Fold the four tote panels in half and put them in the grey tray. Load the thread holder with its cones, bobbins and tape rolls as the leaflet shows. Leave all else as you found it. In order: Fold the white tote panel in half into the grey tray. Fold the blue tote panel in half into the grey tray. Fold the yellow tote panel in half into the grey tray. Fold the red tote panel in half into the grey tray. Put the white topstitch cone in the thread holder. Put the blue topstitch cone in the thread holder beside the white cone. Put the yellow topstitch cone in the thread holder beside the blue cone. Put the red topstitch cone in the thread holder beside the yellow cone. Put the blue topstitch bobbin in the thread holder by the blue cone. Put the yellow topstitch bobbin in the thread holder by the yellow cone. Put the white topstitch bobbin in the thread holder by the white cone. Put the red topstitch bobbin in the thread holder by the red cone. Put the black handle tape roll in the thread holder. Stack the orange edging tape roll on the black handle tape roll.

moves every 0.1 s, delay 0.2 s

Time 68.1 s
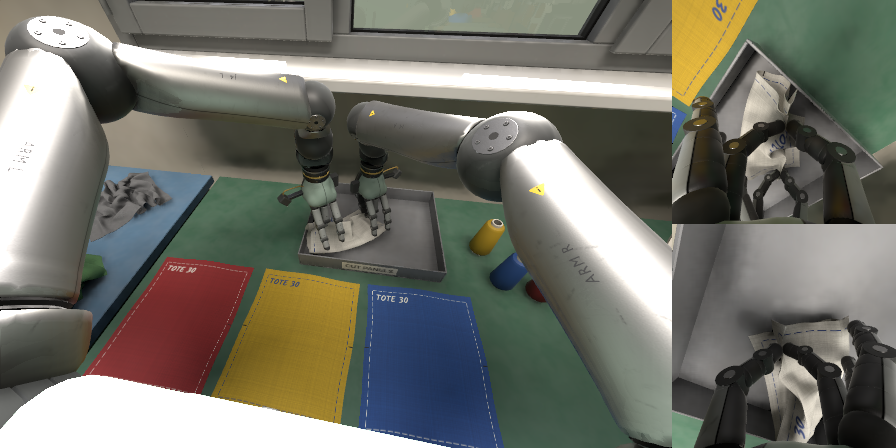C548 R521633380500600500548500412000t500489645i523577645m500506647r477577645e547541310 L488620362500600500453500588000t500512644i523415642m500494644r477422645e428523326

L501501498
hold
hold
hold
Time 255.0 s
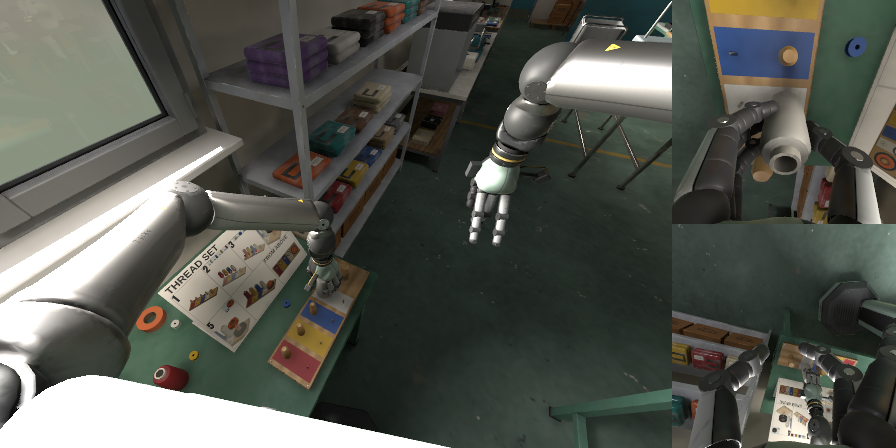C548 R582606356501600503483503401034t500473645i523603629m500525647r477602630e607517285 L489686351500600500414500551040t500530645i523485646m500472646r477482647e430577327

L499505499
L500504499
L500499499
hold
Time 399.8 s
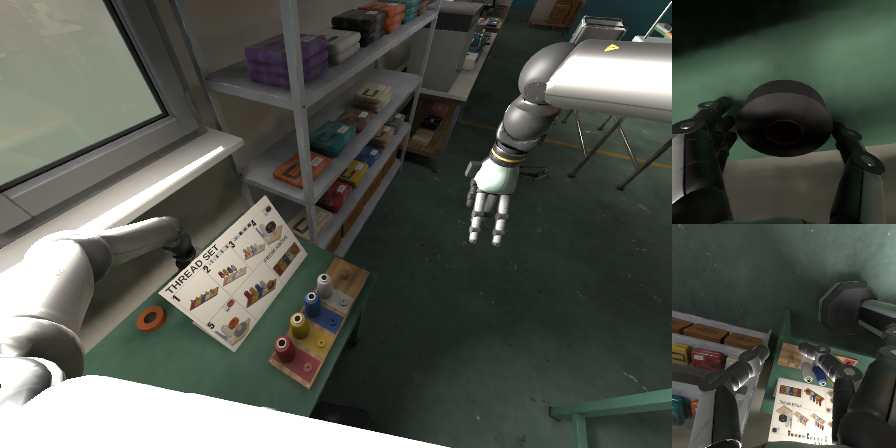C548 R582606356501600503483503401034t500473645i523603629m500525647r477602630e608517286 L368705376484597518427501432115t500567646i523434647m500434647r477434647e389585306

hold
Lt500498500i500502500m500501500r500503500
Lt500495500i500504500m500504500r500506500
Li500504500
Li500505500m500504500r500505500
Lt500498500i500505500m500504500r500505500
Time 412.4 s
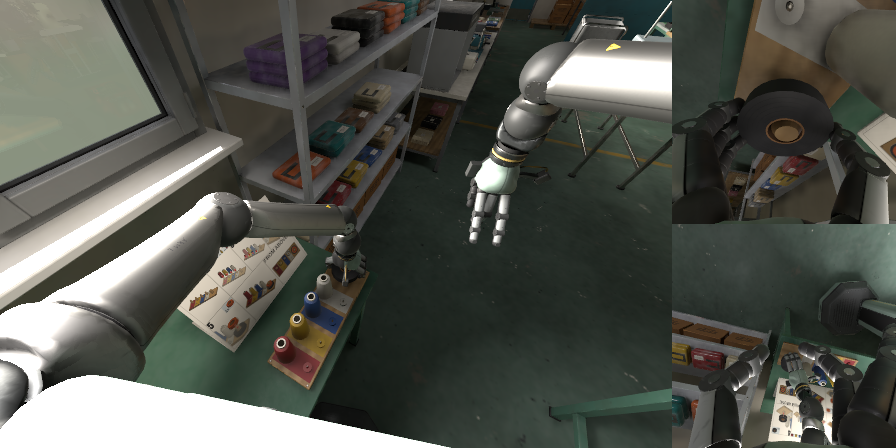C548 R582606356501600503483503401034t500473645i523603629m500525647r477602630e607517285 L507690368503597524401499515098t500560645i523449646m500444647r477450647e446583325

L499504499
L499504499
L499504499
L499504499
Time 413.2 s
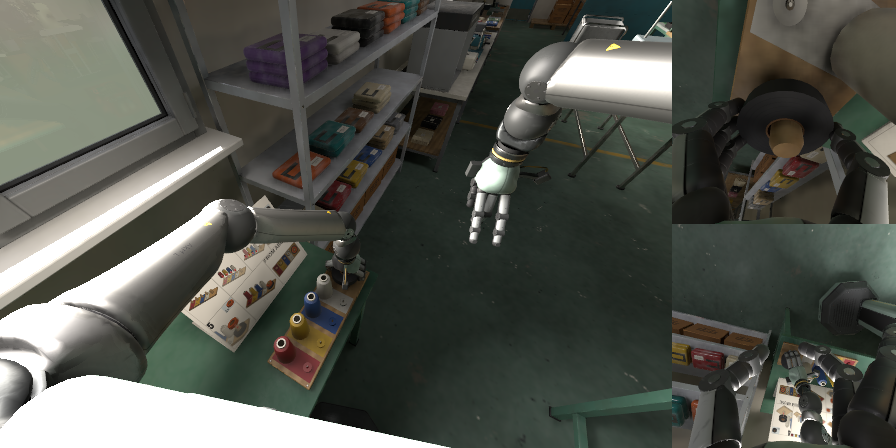C548 R582606356501600503483503401034t500473645i523603629m500525647r477602630e607517285 L507695368503597524401499515098t500560645i523449646m500444647r477450647e448586324

L499504499
L499504499
L499504499
L499504499
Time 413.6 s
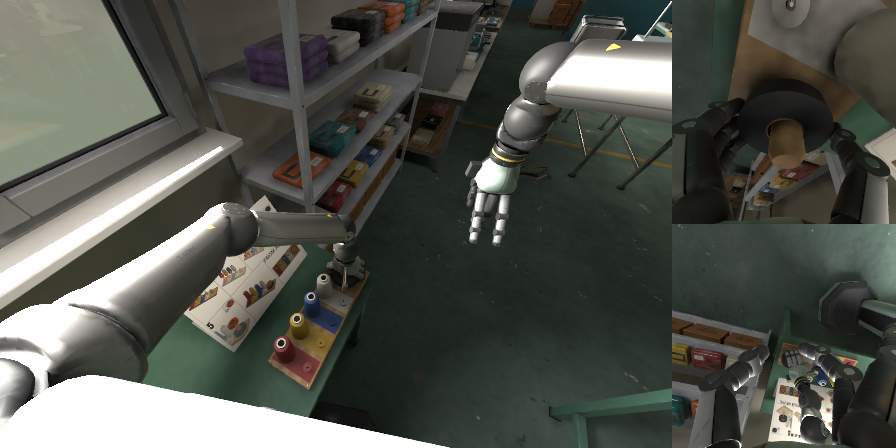C548 R582606356501600503483503401034t500473645i523603629m500525647r477602630e607517285 L507698368503597524401499515098t500560645i523449646m500444647r477450647e449587323

L499504499
L499504499
L499505498
L499499499
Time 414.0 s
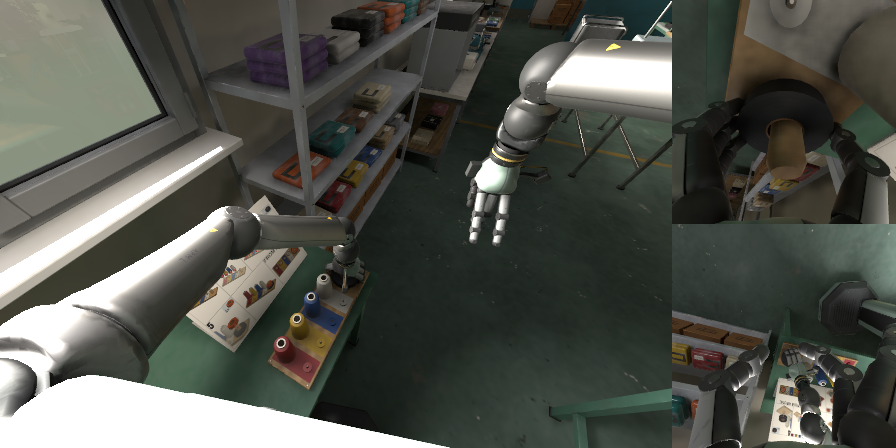C548 R582606356501600503483503401034t500473645i523603629m500525647r477602630e607517285 L508700368503597524401499515098t500560645i523449646m500444647r477450647e450588322

hold
hold
hold
hold
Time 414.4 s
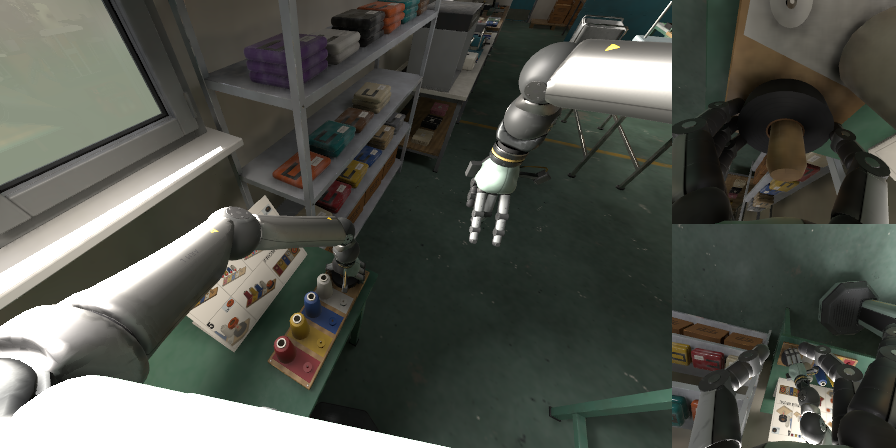C548 R582606356501600503483503401034t500473645i523603629m500525647r477602630e607517285 L508700368503597524401500515098t500560645i523449646m500444647r477450647e450588322

hold
L499499498t500482501i500511500m500507501r500509500
Lt500493501i500504500m500503500r500504500
Lt500501500i500499500m500499500r500499500
hold
Lt500501500i500499500m500499500r500499500
Li500499500m500499500r500499500
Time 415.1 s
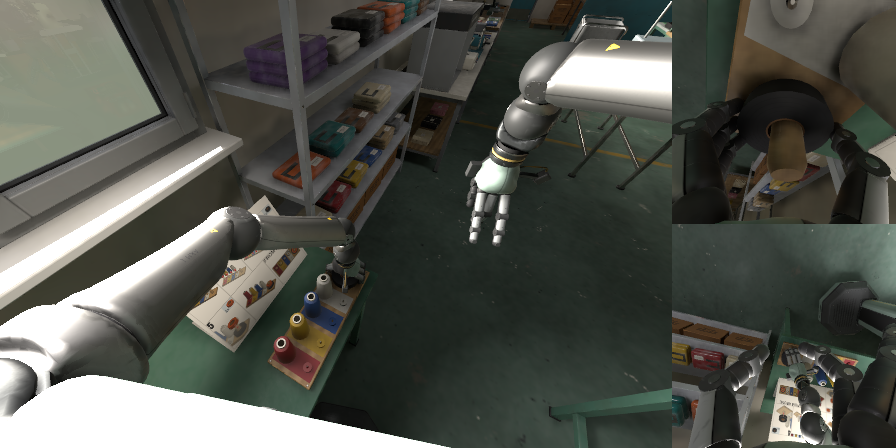C548 R582606356501600503483503401034t500473645i523603629m500525647r477602630e607517285 L507700368503597524401499515102t500562645i523447646m500442647r477448646e450588322

Lt500502500i500497500m500497500r500497500
Lt500505500i500492500m500494500r500491500
Lt500508500i500490500m500490500r500488500
Lt500504500i500487500m500493500
Lt500501500i500494500m500497500
Lt500498500m500501500
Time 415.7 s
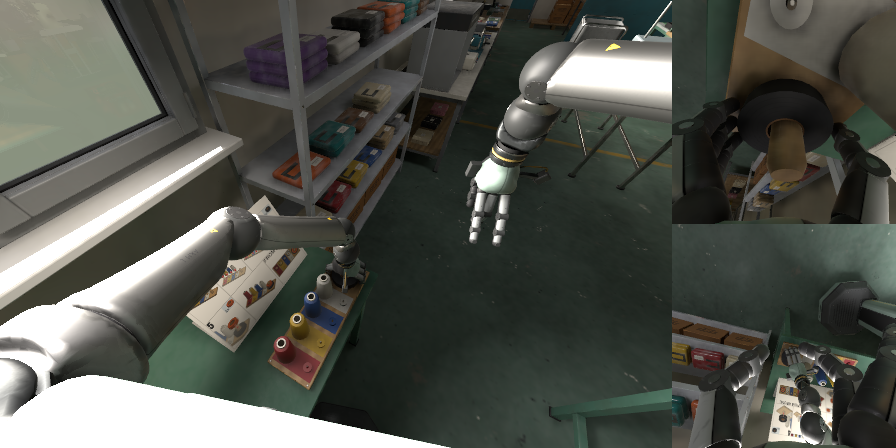C548 R582606356501600503483503401034t500473645i523603629m500525647r477602630e607517285 L508700368503597524401499515116t500568645i523439646m500434647r477439647e450588322

Li500501500m500502500
Lm500503499
L499498499
L499492499
L499485499
L499476499m500499500
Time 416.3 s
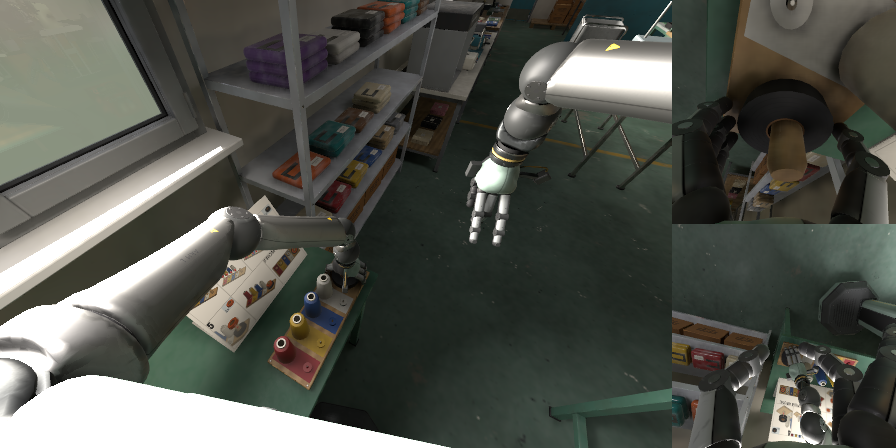C548 R582606356501600503483503401034t500473645i523603629m500525647r477602630e607517285 L507700368503597524401499515112t500566645i523435646m500436646r477436647e449588323

L498468500501500499500
L498462499
L497458498
L493458494499499500500e488476508
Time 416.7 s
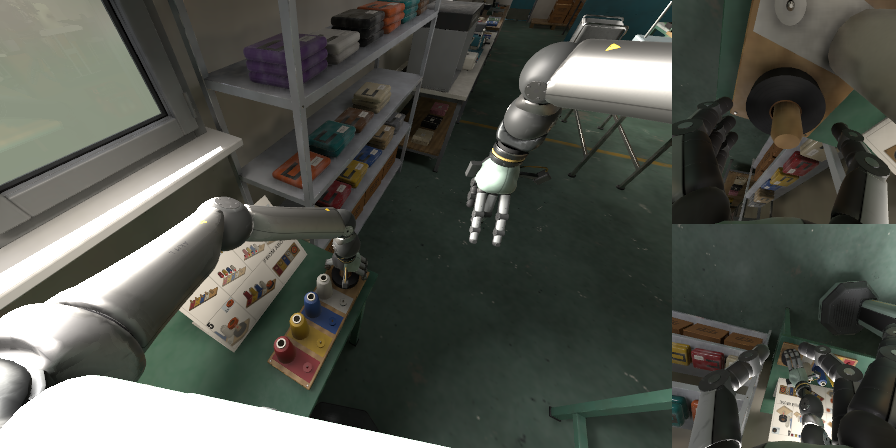C548 R582606356501600503483503401034t500473645i523603629m500525647r477602630e607517285 L507688368504597525401500515113t500567645i523435646m500435646r477436647e443581326

L488460489498498501500
L481468483498498501500
L477477478498498500500
L473485475498498500500
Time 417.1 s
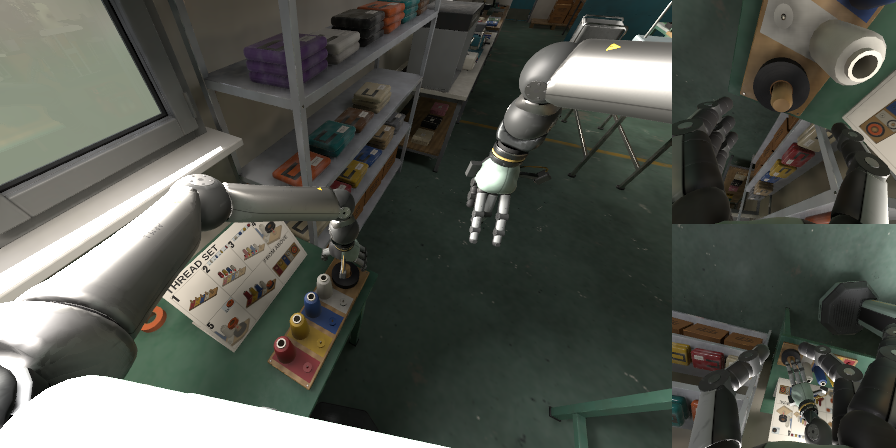C548 R582606356501600503483503401034t500473645i523603629m500525647r477602630e607517285 L504670365503597524401500514114t500566645i523435646m500435646r477436647e434572329

L471490472498498500500
L468493469498497500500
L467494468498497501500e470495494
L467495468498497501500e474487495
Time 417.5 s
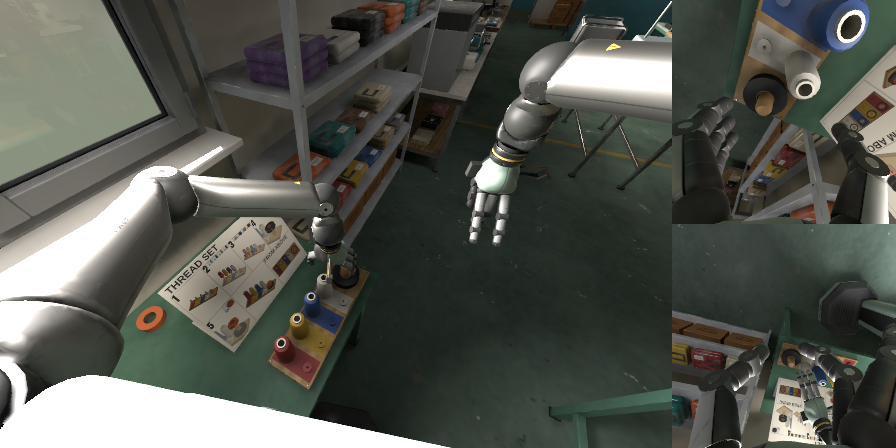C548 R582606356501600503483503401034t500473645i523603629m500525647r477602630e608517285 L492664354503598522401501511114t500566645i523435646m500435646r477436647e420570327

L468497468e473486494
L468499469498497500500
L469500470498495500500
L468500469498495500500
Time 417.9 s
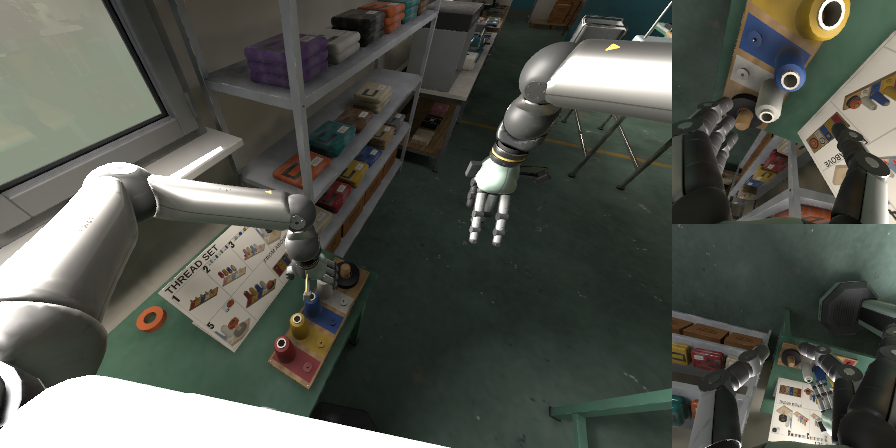C548 R582606356501600503483503401034t500473645i523603629m500525647r477602630e607517286 L478663340501598520400500507114t500566645i523435646m500435646r477436647e407566324

L469500469498495500500
L469501470499495500500
L469502470499496501500
L469501470498496501500e474499482
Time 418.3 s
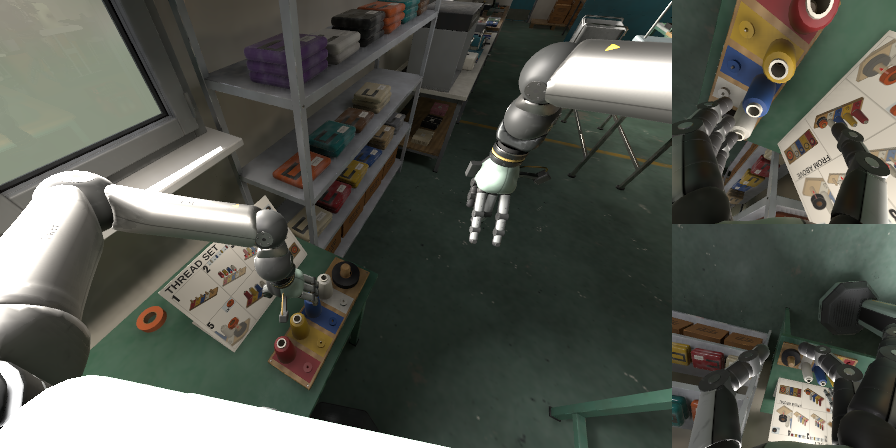C548 R582606356501600503483503401034t500473645i523603629m500525647r477602630e608517286 L464663327500598518400501499114t500566645i523435646m500435646r477436647e394566317

L468501470498495500500e472497478
L469502472499495500500e471498476
L469503473499495500500e471498473
L468503473499495500500
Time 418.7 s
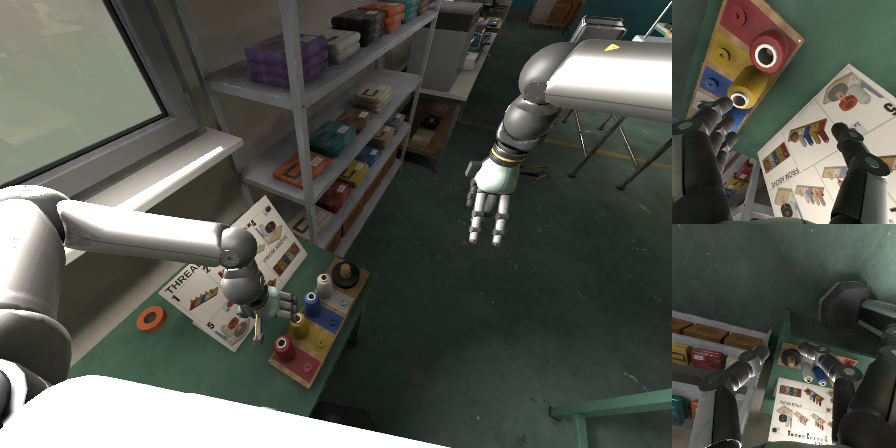C548 R582606356501600503483503401034t500473645i523603629m500525647r477602630e608517286 L450664315499599516400500492114t500566645i523435646m500435646r477436647e381566307

L467503473499494500500
L465505474499493500500
L463507473500493500500
L463508473500493500500
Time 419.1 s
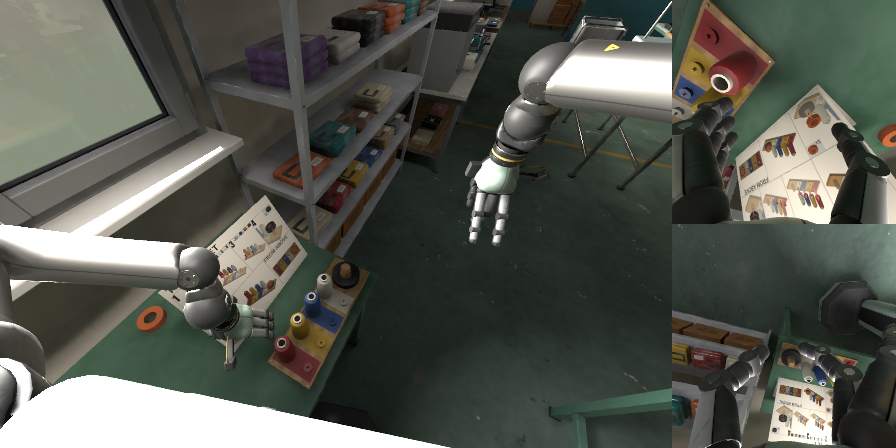C548 R582606356501600503483503401034t500473645i523603629m500525647r477602630e608517286 L435666303498599514401500483114t500566645i523435646m500435646r477436647e368564290

L463508474500492500500
L462509476500492501500
L462510479500493500500
L464511483500493500500
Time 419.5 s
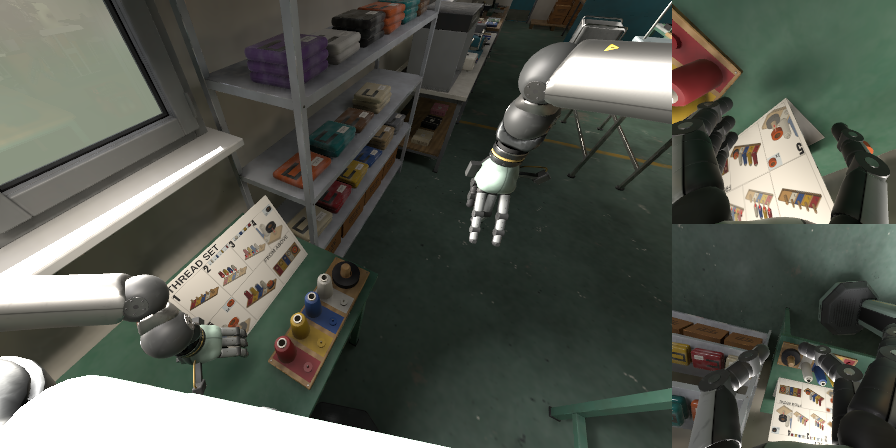C548 R582606357501600503483503401034t500473645i523603629m500525647r477602630e608517286 L419670292496599513404500472114t500566645i523435646m500435646r477436647e357559267

L464511487501492500500
L466511493501492500500
L466512497501492501500
L465513502502491502500
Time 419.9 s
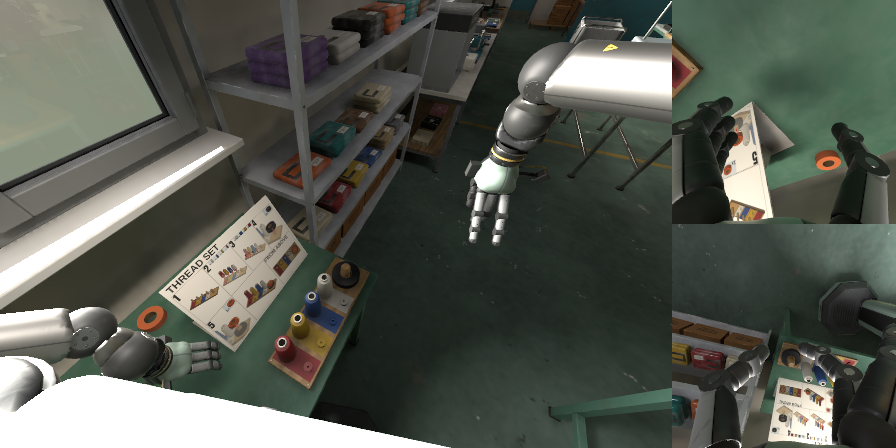C548 R582606357501600503483503401034t500473645i523603629m500525647r477602630e608517287 L402676286494599513408500461113t500566645i523435646m500435646r477436647e354552251

L463514504503490502500
L462514507503490502500
L461515509503490502500e499503499
L461515512503490502500
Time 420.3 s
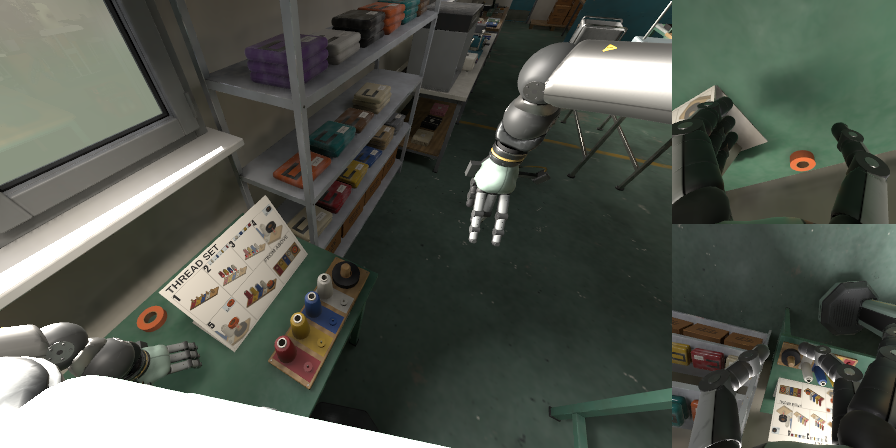C548 R582606357501600503483503401034t500473645i523603629m500525647r477602630e608517286 L386682288490598515414499448113t500566645i523435646m500435646r477436647e354550249

L462514514504490502500
L464512516503491502500
L467510519503491502500
L472508524503491503500
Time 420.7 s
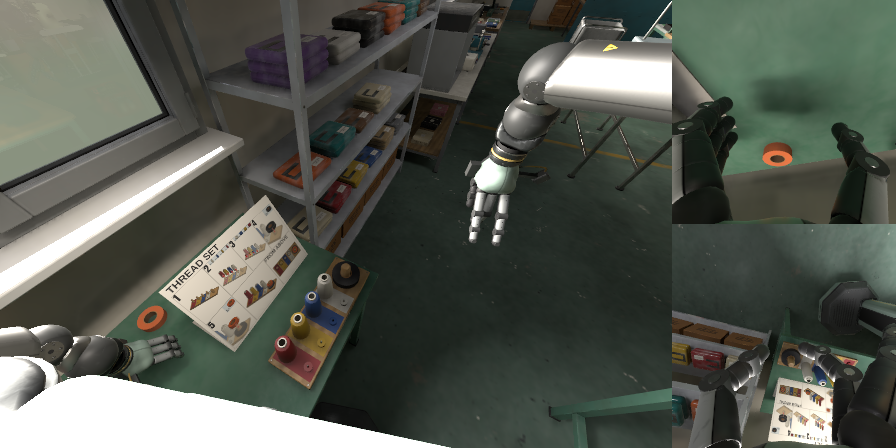C548 R582606357501600503483503401034t500473645i523603629m500525647r477602630e608517287 L369689294485597517423500436113t500566645i523435646m500435646r477436647e354553251

L476507528502492503500
L478507534502492502500
L480507537502492502500
L481507539502493503500
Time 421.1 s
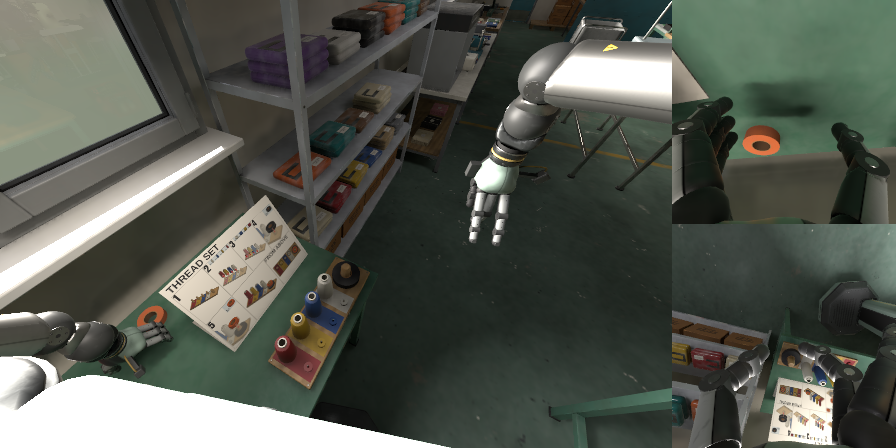C548 R582606357501600503483503401034t500473645i523603629m500525647r477602630e608517286 L356693306480596518432500426113t500566645i523435646m500435646r477436647e355557260

L482507537501494502500
L483507535501495501500
L485507530500496500500
L490509518
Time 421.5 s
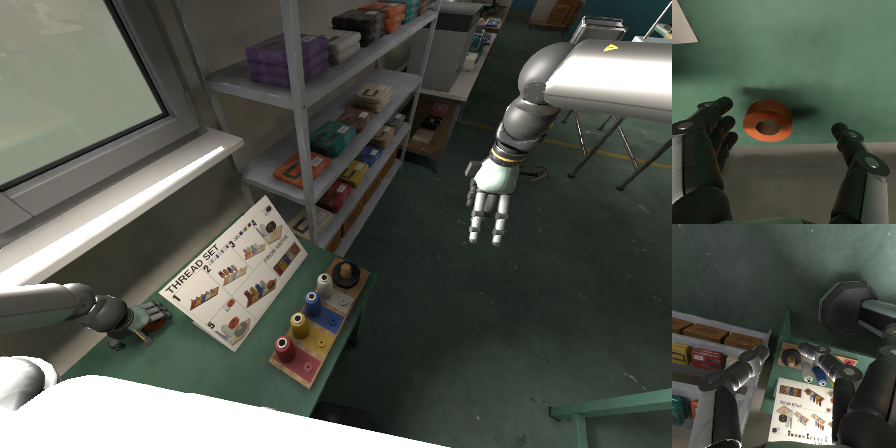C548 R582606357501600503483503401034t500473645i523603629m500525647r477602630e608517286 L348696323476595518440500420113t500566645i523435646m500435646r477436647e359563272

L497510507499499499500
L500507501
hold
hold
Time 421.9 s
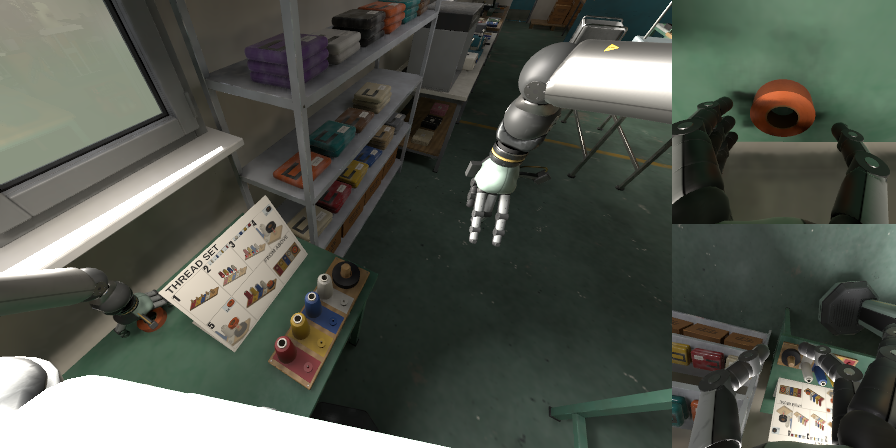C548 R582606356501600503483503401034t500473645i523603629m500525647r477602630e608517286 L344701330477596516443500418113t500566645i523435646m500435646r477436647e362567278

hold
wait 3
L502499499
hold
hold
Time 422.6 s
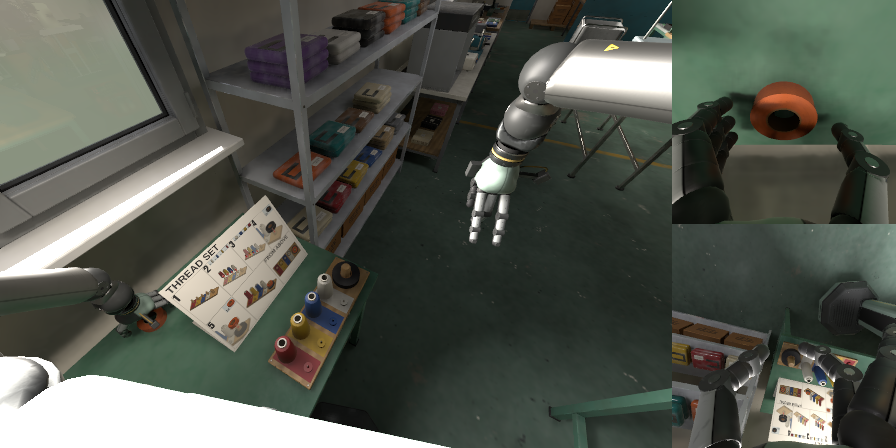C548 R582606356501600503483503401034t500473645i523603629m500525647r477602630e608517286 L344701330476596516443500418113t500566645i523435646m500435646r477436647e362567278

hold
L501499499t500496500i500504500m500504500r500503500
L502501499500500499500t500495500i500506500m500506500r500505500
L502502499t500495500i500506500m500506500r500505500
L501502499499500499500i500506500m500506500r500505500
L500503498499500499500t500498500i500505500m500505500r500505500
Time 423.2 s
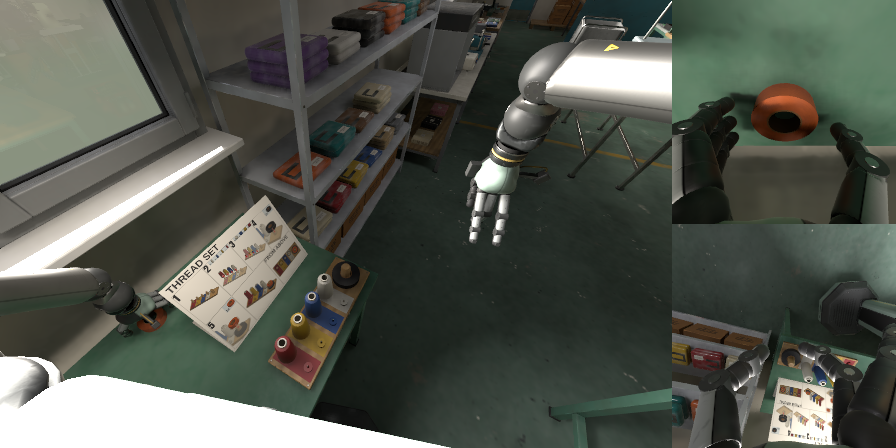C548 R582606356501600503483503401034t500473645i523603629m500525647r477602630e608517286 L345702330477596516443500418106t500563645i523439646m500439646r477439647e362568279

L500503498t500498500
L501502498t500497500
L501502499t500496500
L501503499t500498501i500502501m500502501r500502501
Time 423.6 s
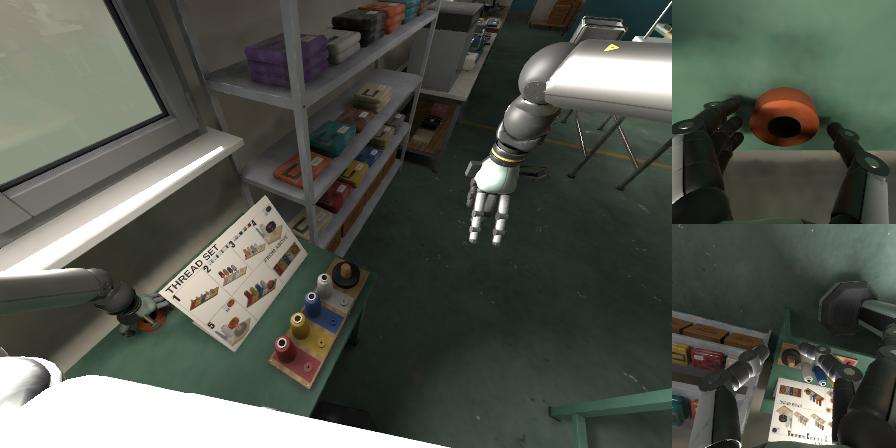C548 R582606356501600503483503401034t500473645i523603629m500525647r477602630e608517286 L345704330478596515443500418098t500560645i523444646m500444646r477444646e363569280

L501503499t500500501i500500501m500500501r500501500
Lt500499500
L500499499
hold
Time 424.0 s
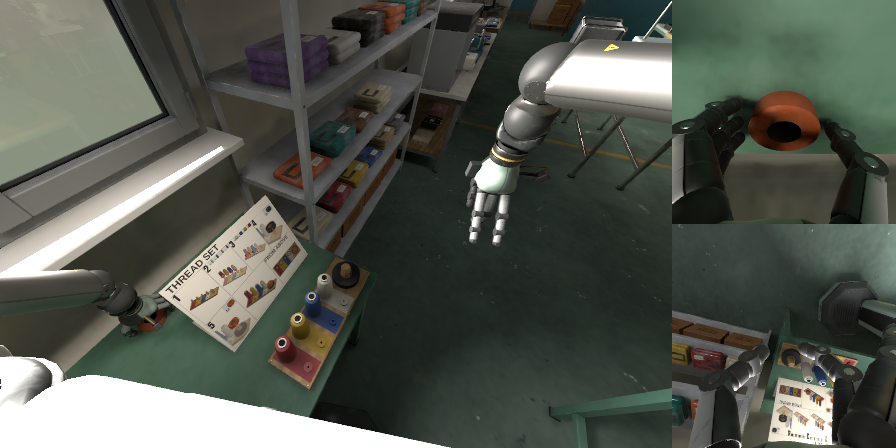C548 R582606357501600503483503401034t500473645i523603629m500525647r477602630e608517286 L345705330478596515443500418096t500558645i523445647m500445647r477445647e363570280

L501499500
hold
Li500500499
hold
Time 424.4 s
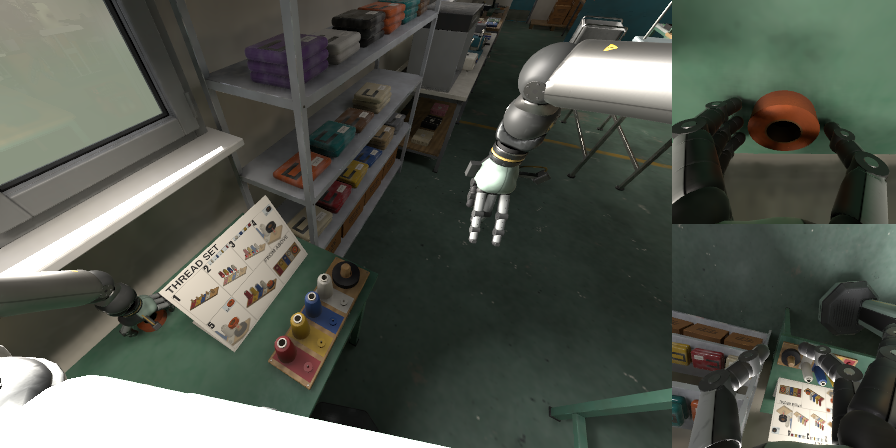C548 R582606357501600503483503401034t500473645i523603629m500525647r477602630e608517286 L345705330479596515443500418095t500557645i523445647m500444647r477445647e363570280

L501499499500500500500t500497500i500502500m500502500r500503500
Lt500495500i500505500m500504500r500505500
Li500506500r500505500
L500499499t500496500m500504500r500505500
